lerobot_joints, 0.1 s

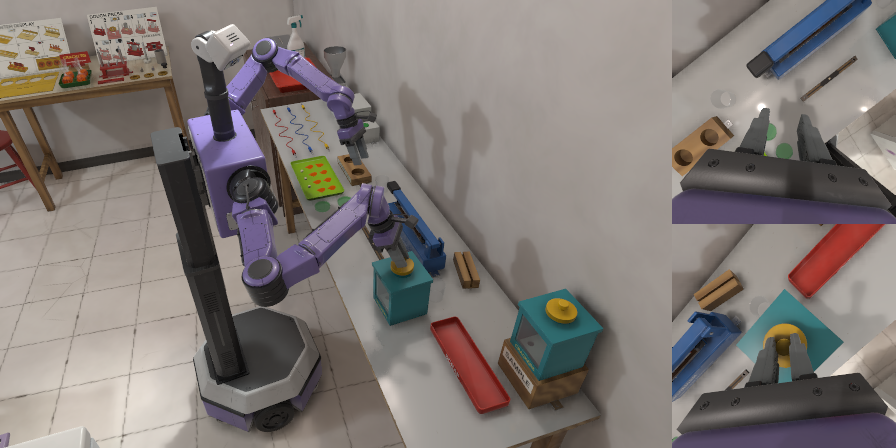R joints 108 107 81 131 -76 -105 -84, 402 -470 187, 35 -23 -91, -63 -78 -5, 20. L joints 130 24 62 105 101 64 0, 483 -6 232, 21 -27 -94, -79 -61 0, 40. Torso joints 723. Base. Camera -100 -1341 1113, 27 73 -62, 93 -37 -4
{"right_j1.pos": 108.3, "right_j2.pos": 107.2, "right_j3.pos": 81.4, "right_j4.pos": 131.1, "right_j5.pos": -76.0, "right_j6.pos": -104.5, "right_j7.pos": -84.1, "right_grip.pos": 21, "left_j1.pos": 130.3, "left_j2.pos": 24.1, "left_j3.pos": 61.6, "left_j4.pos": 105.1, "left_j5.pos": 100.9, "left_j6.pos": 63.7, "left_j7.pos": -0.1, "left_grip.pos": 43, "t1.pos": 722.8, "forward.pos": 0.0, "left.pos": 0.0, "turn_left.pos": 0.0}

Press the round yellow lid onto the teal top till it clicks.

{"right_j1.pos": 107.2, "right_j2.pos": 105.1, "right_j3.pos": 81.5, "right_j4.pos": 131.2, "right_j5.pos": -76.3, "right_j6.pos": -107.3, "right_j7.pos": -81.6, "right_grip.pos": 0, "left_j1.pos": 130.3, "left_j2.pos": 24.2, "left_j3.pos": 61.6, "left_j4.pos": 105.2, "left_j5.pos": 100.9, "left_j6.pos": 63.7, "left_j7.pos": -0.1, "left_grip.pos": 43, "t1.pos": 722.8, "forward.pos": 0.0, "left.pos": 0.0, "turn_left.pos": 0.0}
